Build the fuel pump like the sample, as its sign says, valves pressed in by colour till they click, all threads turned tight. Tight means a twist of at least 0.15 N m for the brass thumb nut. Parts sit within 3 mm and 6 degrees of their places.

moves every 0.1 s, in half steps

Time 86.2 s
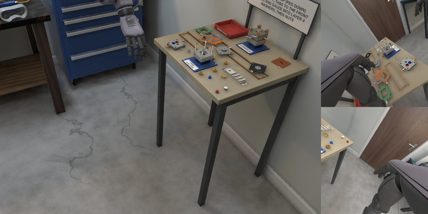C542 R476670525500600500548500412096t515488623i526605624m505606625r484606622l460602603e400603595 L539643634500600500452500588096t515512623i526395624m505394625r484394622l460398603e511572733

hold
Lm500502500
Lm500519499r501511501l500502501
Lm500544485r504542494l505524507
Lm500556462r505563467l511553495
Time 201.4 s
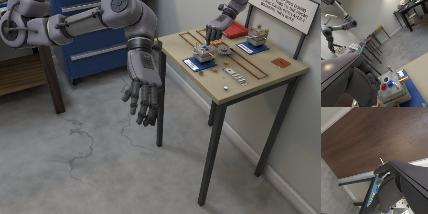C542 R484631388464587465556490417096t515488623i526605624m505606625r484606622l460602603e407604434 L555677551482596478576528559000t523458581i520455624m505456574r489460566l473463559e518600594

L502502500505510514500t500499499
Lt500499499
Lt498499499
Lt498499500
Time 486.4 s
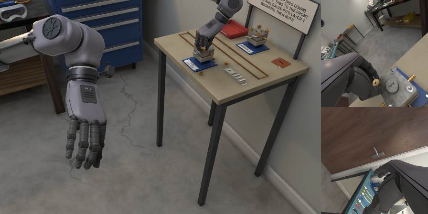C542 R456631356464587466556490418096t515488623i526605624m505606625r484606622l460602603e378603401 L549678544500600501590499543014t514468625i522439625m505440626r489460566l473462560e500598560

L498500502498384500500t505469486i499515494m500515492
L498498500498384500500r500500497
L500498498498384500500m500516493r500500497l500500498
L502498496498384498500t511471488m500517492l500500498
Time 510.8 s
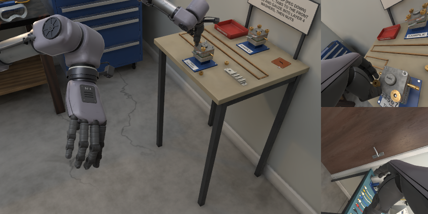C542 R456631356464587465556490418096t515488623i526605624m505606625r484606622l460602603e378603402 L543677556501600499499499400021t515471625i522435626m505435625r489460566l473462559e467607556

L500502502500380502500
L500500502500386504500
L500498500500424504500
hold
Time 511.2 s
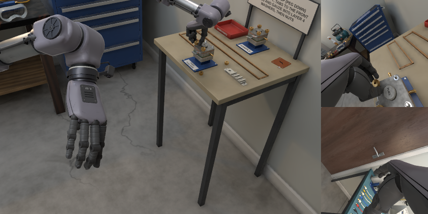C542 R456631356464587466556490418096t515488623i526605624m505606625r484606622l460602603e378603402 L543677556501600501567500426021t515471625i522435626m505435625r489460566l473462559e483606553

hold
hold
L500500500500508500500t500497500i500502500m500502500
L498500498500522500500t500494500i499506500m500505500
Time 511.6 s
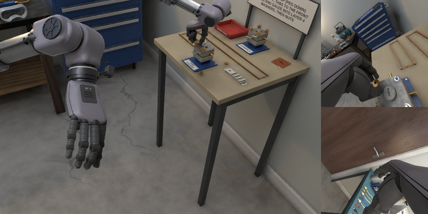C542 R456631356464587466556490418096t515488623i526605624m505606625r484606622l460602603e378603402 L543677556500600501567500426020t515470625i522436626m505436625r489460566l473462559e483606553

L496502498498558500500m500505500
L498502498498594500500t500494500i500504500m500505500
L498502498500614500500t501494498i500505499m500502499
L500502498502620500500t502482493i499510496m500507496r500500498l500500498
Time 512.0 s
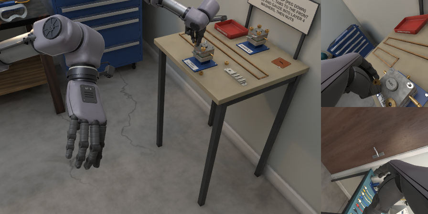C542 R456631356464587466556490418096t515488623i526605624m505606625r484606622l460602603e378603402 L542677556500600499515500401013t515467625i522438626m505440626r489460566l473462559e471607554

L500502498500618498500t503472488i499516494m500512494r500500497
L500500498500622498500t503469486i499517493m500514493l500500497
L500498500500620498500r500500497
L500498500500620498500r500500497l500500498
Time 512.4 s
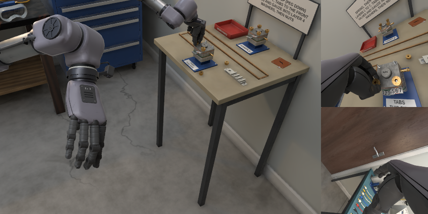C542 R456631356464587466556490418096t515488623i526605624m505606625r484606622l460602603e378603401 L542678555500600501434500425010t515465624i522440625m505441625r489460563l473462556e455600566

L500500500498618500500l500500498
L500500498498618500500r500500497l500500498
L500498498498608500500
L500498498498594500500r500499497l500499498
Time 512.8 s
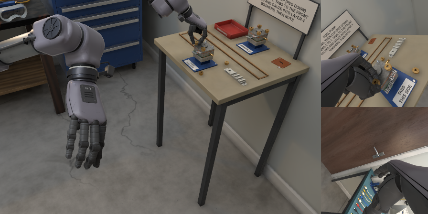C542 R456631357464587466556490418096t515488623i526605624m505606625r484606622l460602603e378603401 L542678556499600501400499496010t514465624i522440625m505441625r489460559l473462554e455586583

L500498498498584500500
L500498498498566498500
L500498498498556500500r500499498l500499498
L500500498498552500500
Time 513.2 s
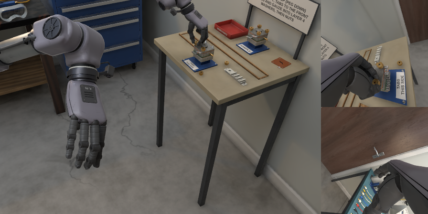C542 R456631356464587466556490418096t515488623i526605624m505606625r484606622l460602603e378603401 L542678556500600500411500546010t514465624i522440625m505441625r488459557l473461552e462579591

L500500498500550500500
L500500498500548500500
L500500498500548502500
L500500498500550502500
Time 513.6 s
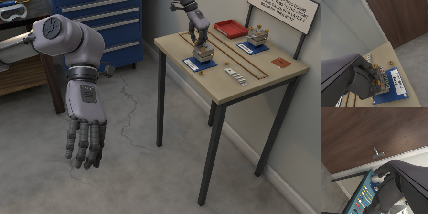C542 R456631356464587466556490418096t515488623i526605624m505606625r484606622l460602603e378603402 L542678556501600500433501574010t514465624i522440625m505441625r488458556l472461551e474571596

L500500498500550502500
L500498496500550502500
L500500496500568502500
L500500496500594502500
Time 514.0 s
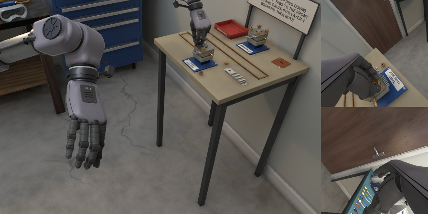C542 R456631357464587466556490418096t515488623i526605624m505606625r484606622l460602603e378603402 L542678556501600501460500592010t514465624i522440625m505441625r488458556l472461551e485568596

L500498496500614502500
L500500496500618502500
L500500498500620504500
L500500498500622504500
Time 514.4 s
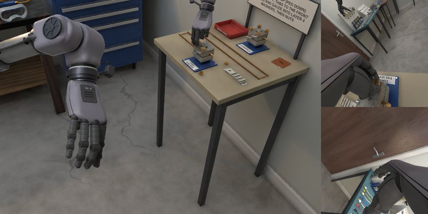C542 R456631357464587465556490418096t515488623i526605624m505606625r484606622l460602603e378604402 L542678556501600500548500588010t514465624i522440625m505441624r488458556l472461551e492581585

L498500496502620502500
L498500496502618502500
L498500496502620502500
L498500498504618502500
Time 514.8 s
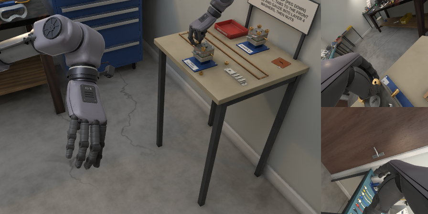C542 R456631356464587465556490418096t515488623i526605624m505606625r484606622l460602603e378604402 L542678556501600498598499521010t515465624i522440625m505442624r488458556l472461551e496595568

L498498496504592502500t505469486m500512495r500499500l500499500
L498498496504544502500
hold
hold
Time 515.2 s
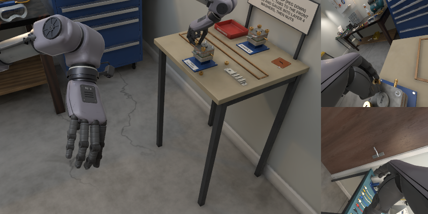C542 R456631356464587466556490418096t515488623i526605624m505606625r484606622l460602603e378603402 L542678556501600499598499480010t516465624i522440625m505442625r488457556l472460551e493601560

L498498500502496502500t501478491i499512496m500508496
L500498502502494502500t500493498i500504499m500502499
L500498502502490500500t500501500i500499500m500499500
L498498502502478500500
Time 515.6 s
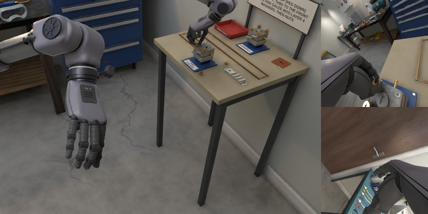C542 R456631356464587466556490418096t515488623i526605624m505606625r484606622l460602603e378603402 L542678556500600499599500484012t516466625i522438626m505440625r488457556l472460551e494600561

L498498502502440500500t500501500
L498498502500404500500i500499500m500499500
L498498504500386500500t501502500i500497500m500497500
L498498502500382500500t501503499i500496499m500495499
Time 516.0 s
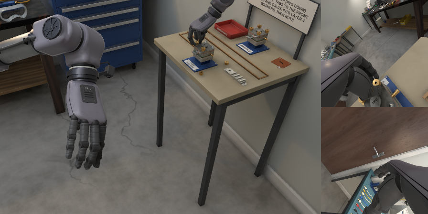C542 R456631356464587466556490418096t515488623i526605624m505606625r484606622l460602603e378603401 L542678556501600501591499541016t516469625i522437626m505438625r488457556l472460551e496592571

L498498500498378500500i500497499
L498498500498382500500i500499500m500499500r500501501l500501501
L498498500498382500500t499500500i500501500r500501505l500501504
L498498498498382498500r500503507l501502505
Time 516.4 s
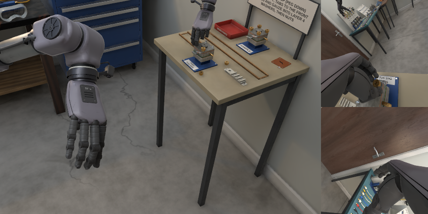C542 R456631356464587466556490418096t515488623i526605624m505606625r484606622l460602603e378603401 L542677556500600501529499596021t516471624i522434625m505436625r488458557l472461552e491578588

L498500500498390498500i500501500r500502507l501502506
L498500500498400500500r500501505l500501504
L498502500500414500500m500499500r500500503l500500503
L500500500500434498500r500500502
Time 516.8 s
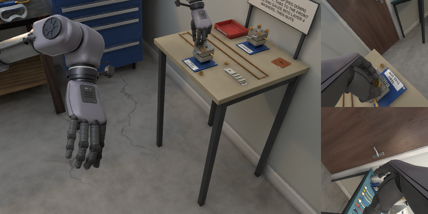C542 R456631356464587466556490418096t515488623i526605624m505606625r484606622l460602603e378603401 L542677556499600501458499591020t515471624i522435625m505436625r489460565l473462558e484567596

L500500498500446496500l500500501
L500500498500454498500
L498500496500454498500
L500500498500452498500
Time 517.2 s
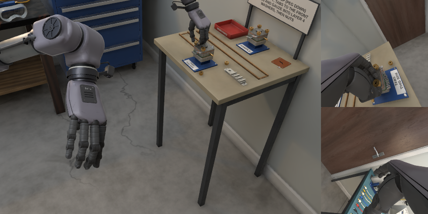C542 R456631356464587466556490418096t515488623i526605624m505606625r484606622l460602603e378603402 L542677556499600500428499569021t515471624i522435625m505435625r489460566l473462559e472572595

L500500498500450498500
L500502498500448498500
L500502498500446498500
L500502498502444498500
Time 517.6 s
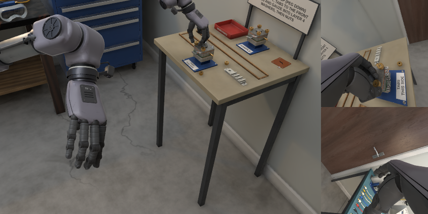C542 R456631356464587466556490418096t515488623i526605624m505606625r484606622l460602603e378603402 L542677556499600500410499543021t515471624i522435625m505435625r489460566l473462559e461579590

L500502498502424498500
L502500498500400498500
L504500498500382498500
L504500500500380498500
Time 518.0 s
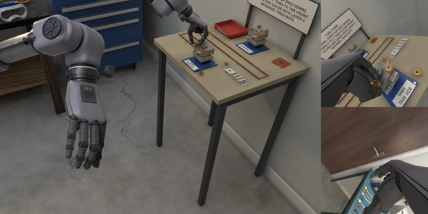C542 R456631356464587465556490418096t515488623i526605624m505606625r484606622l460602603e378603402 L542677556500600500404500473021t515471624i522435625m505435625r489460566l473462559e454589580

L502500500500380500500
L500500500500380502500
L502500500500380502500
L502502500502384502500
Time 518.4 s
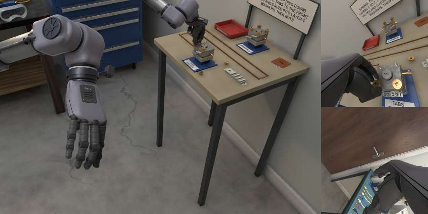C542 R456631356464587465556490418096t515488623i526605624m505606625r484606622l460602603e378603402 L543677556501600499459499409021t515471624i522435625m505435625r489460566l473462559e459603562

L500502500502384502500
L500500498500380502500
L500500500500380502500
L500500502500388504500
